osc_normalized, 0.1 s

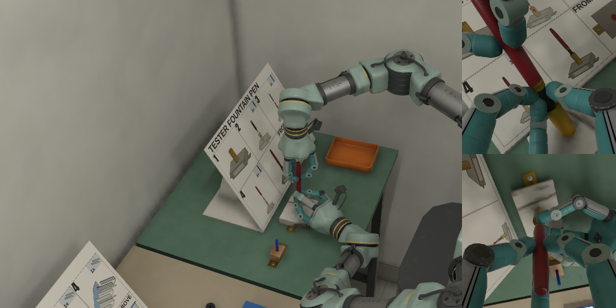R 572 -194 974, 0 0 -100, -74 67 0, 10, tips 0 -13 146, 13 6 146, -9 7 145. L 568 -187 903, 92 -38 0, -38 -92 0, 3, tips 0 16 145, 5 -5 144, -4 -3 143. Base. Camera 15 921 2166, 42 -62 -66, -86 -49 -9

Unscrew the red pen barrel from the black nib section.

[0.000, 0.000, 0.002, 0.000, -0.007, 0.308, 1.00, 0.000, 0.000, 0.000, 0.000, 0.000, 0.000, 0.004, -0.006, -0.004, 0.000, 0.000, 0.000, 0.000, 0.000, 0.000, 0.63, 0.000, 0.000, 0.000, 0.000, 0.000, 0.000, 0.000, 0.000, 0.000, 0.000, 0.000, 0.000]
